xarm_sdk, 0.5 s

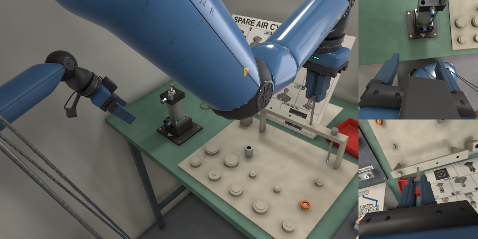R 603 -246 1006, 0 0 -100, 23 97 0, 15. L 354 205 955, 46 -20 -86, -39 -92 0, 80. Base. Camera -8 -416 1431, 53 58 -61, 64 -75 -15
right.set_servo_cartesian([603.2, -245.8, 1006.0, -180.0, 0.0, 166.5])
right.set_gripper_position(132)
left.set_servo_cartesian([353.7, 204.8, 954.5, 179.8, -30.2, -22.8])
left.set_gripper_position(724)
base.move(0.0, 0.0, 0.0)

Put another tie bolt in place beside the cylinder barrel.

right.set_servo_cartesian([595.0, -213.8, 1069.0, -179.7, -0.2, 180.2])
right.set_gripper_position(78)
left.set_servo_cartesian([353.9, 204.9, 954.5, 179.8, -30.2, -22.8])
base.move(0.0, -0.1, 0.0)
